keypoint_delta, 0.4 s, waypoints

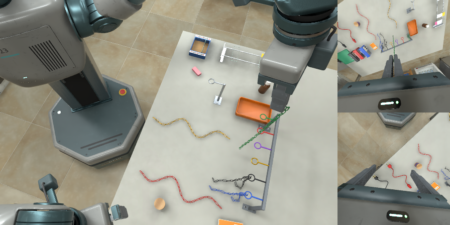R -180 619 -26, 0 100 0, 94 0 35, 128. L 204 382 188, 24 96 -14, 56 -2 83, 5. Camera 797, -1 92 40, 100 1 0

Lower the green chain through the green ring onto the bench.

R500500500501500500501500500 L531446567510495491515496498
